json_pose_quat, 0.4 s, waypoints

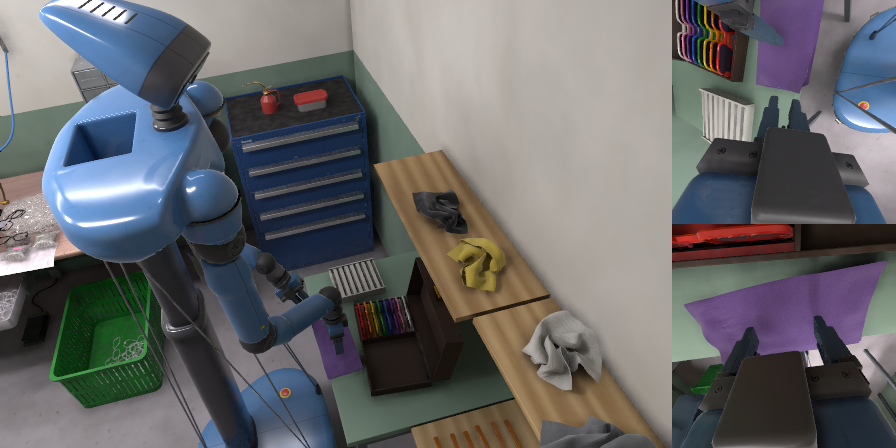R 316 -26 30, 0 0 -100, 1 -100 0, 80. L 251 117 78, 50 -31 -81, -85 0 -52, 18. Base. Camera 201 -1064 1463, 12 75 -66, 97 -24 -9
{"right": {"position": [0.316, -0.026, 0.030], "rotation": [0.002, -1.000, -0.004, 0.002], "gripper": 0.080}, "left": {"position": [0.251, 0.117, 0.078], "rotation": [0.082, -0.640, 0.703, -0.298], "gripper": 0.018}, "base": [0.000, 0.000, 0.000]}

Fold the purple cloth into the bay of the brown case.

{"right": {"position": [0.316, -0.025, 0.014]}}
